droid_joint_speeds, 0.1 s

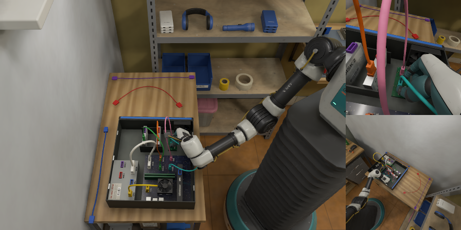R joints 27 1 53 -41 -89 143, 499 -382 46, 35 -27 -90, -65 -76 -3, 0, tips 14 36 125, 16 57 126, 7 45 62, -10 43 56, -22 42 51. Torso joints 445. Base. Camera 842 226 1215, -29 -52 -81, -87 50 0

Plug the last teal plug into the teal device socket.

[-0.01, -0.06, -0.13, -0.32, 0.03, 0.09, 1.00, 0.000, 0.000, 0.000, 0.000, 0.000, 0.000, 0.000, 0.000, 0.000, 0.000, 0.000, 0.000, 0.000, 0.000, 0.000, 0.000, 0.000, 0.000, 0.00]
